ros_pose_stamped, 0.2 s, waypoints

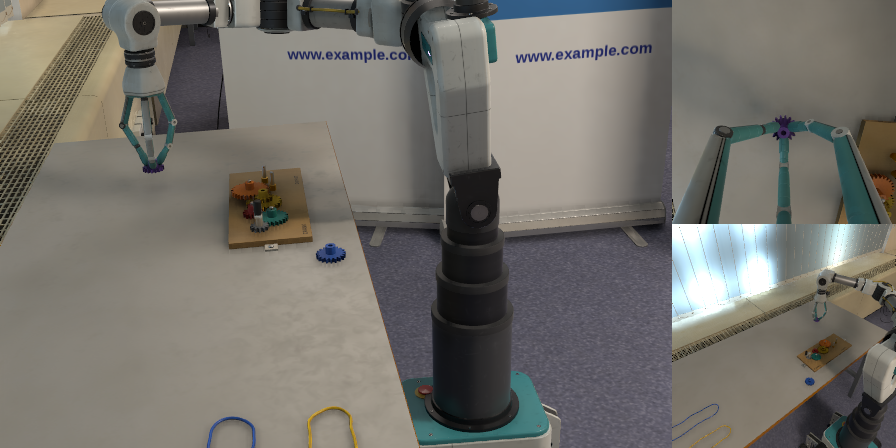R 629 -214 59, 2 0 -100, -92 39 -2, 14, tips 0 -14 199, 11 7 199, -11 7 199. Base. Camera 308 1570 720, -2 -91 -42, -100 5 -5
pose: {position: {x: 0.6290, y: -0.2144, z: 0.0595}, orientation: {x: -0.551, y: 0.834, z: -0.004, w: 0.009}}
gripper: {position: 0.0137}
thumb: {thumb_x: 0.0000, thumb_y: -0.0135, thumb_z: 0.1994}
index: {index_x: 0.0113, index_y: 0.0065, index_z: 0.1993}
middle: {middle_x: -0.0114, middle_y: 0.0066, middle_z: 0.1989}
base: {forward: 0.0000, left: 0.0000, turn_left: 0.000}

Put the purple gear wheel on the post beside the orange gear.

pose: {position: {x: 0.5995, y: -0.2052, z: 0.0917}, orientation: {x: -0.559, y: 0.823, z: -0.058, w: 0.085}}
gripper: {position: 0.0000}
thumb: {thumb_x: 0.0000, thumb_y: -0.0085, thumb_z: 0.1974}
index: {index_x: 0.0063, index_y: 0.0035, index_z: 0.1973}
middle: {middle_x: -0.0064, middle_y: 0.0026, middle_z: 0.1969}
base: {forward: 0.0002, left: -0.0002, turn_left: 0.000}
